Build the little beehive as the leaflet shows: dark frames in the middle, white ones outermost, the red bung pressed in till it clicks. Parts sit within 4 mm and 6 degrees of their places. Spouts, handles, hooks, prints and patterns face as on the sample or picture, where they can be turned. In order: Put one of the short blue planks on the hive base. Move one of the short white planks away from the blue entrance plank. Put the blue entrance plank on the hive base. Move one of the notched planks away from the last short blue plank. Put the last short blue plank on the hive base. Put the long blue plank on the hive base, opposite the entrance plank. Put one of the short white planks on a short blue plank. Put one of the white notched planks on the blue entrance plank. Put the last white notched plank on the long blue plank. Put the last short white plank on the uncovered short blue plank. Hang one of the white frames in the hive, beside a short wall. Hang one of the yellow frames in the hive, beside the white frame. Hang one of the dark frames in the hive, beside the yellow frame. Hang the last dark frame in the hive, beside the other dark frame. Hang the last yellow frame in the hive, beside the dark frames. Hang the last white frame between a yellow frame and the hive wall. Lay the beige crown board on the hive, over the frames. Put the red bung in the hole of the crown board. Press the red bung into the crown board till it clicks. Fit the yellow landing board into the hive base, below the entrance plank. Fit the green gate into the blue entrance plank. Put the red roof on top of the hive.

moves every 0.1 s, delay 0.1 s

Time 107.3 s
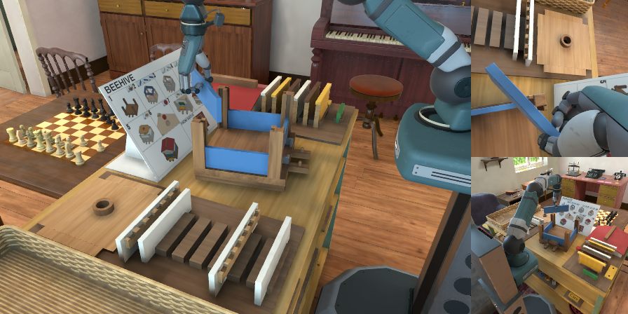C532 R487586478553581523425558470002t518552620i523567596m505570602e567522463

R503500521500519501500
R503500521500519500500
R503500521500518500500
R503500520500518500500
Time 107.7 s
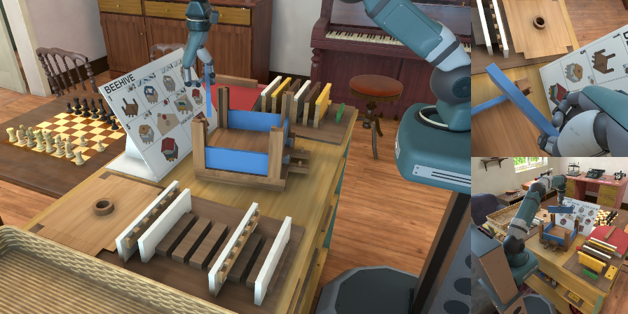C532 R488586487558582505419558494002t518552620i523567596m505570602e568522468

R503501520500519501500
R502503519500518501500
R501506514500512500500
R501509507500506500500
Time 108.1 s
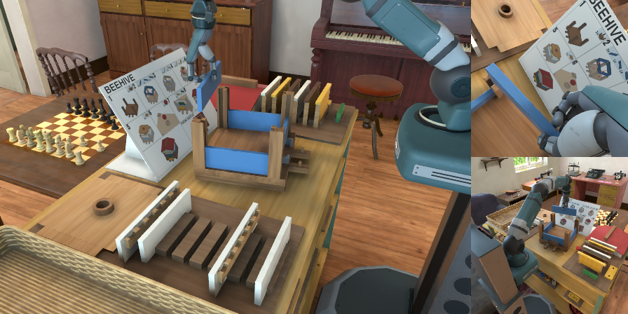C532 R489587494557582491419557514002t518552620i523567596m505570602e568523472

R500507503500503500500
R501502501
hold
hold
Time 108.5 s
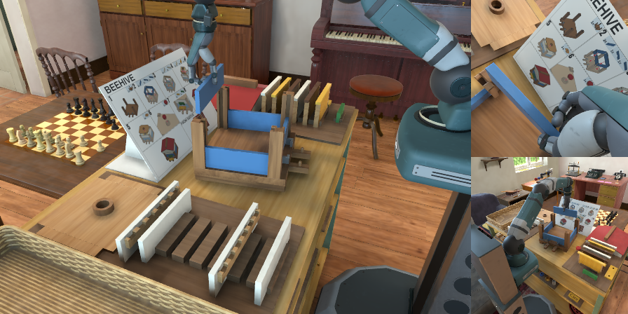C532 R490589495557582489420558516002t518552620i523567596m505570602e568523473

R499502499500499500500
R499504499500498500500
R499506499
R500506500
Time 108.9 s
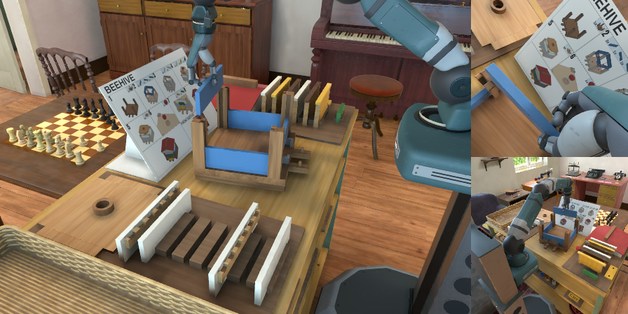C532 R489591494557582490420558515002t518552620i523567596m505570602e568523473

R500505500
R500505500
R500506500
R500507500
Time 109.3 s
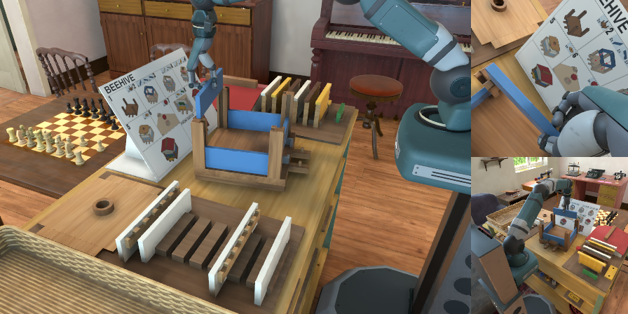C532 R489593494557582490420558515002t518552620i523567596m505570602e568524473

hold
hold
R500500500
hold
R500501500
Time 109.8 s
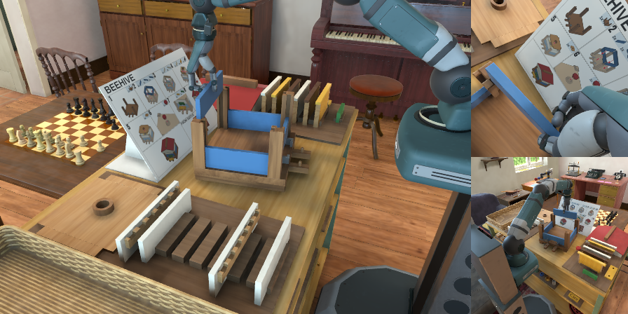C532 R489595495557582490420558515002t518552620i523567596m505570602e568524473

R500508500500500499500
R500516500
R500521500
R500523500
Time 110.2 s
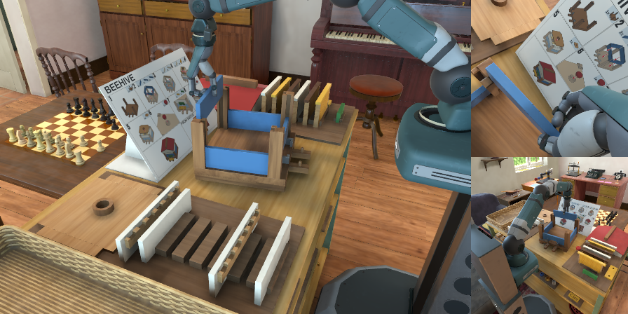C532 R489600495558581490420558515002t518552620i523567596m505570602e566526473

R500523500500500500500
R500524501
R500525500
R500526500
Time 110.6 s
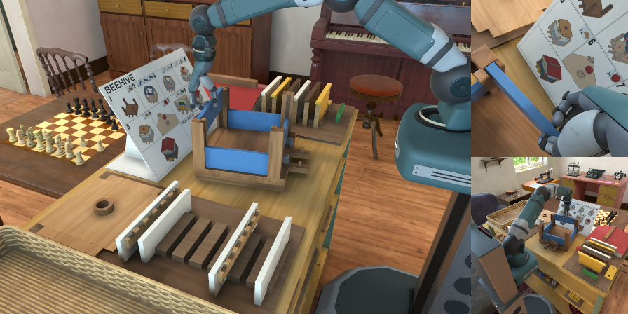C532 R489611495558581490420559514002t518552620i523567596m505570602e564529474

R500527500
R500527500
R500526500
R500524500
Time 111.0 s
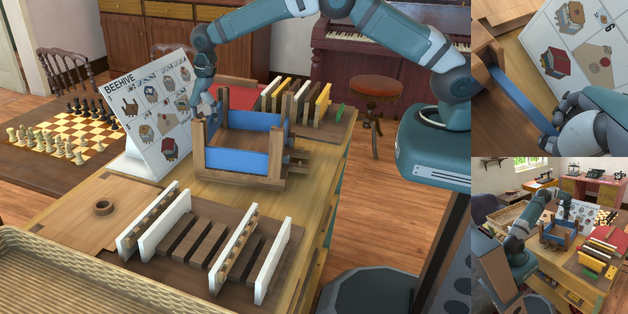C532 R489623495558581490420559514002t518552620i523567596m505570602e562533475

R501518500
R500511500
hold
R500501500
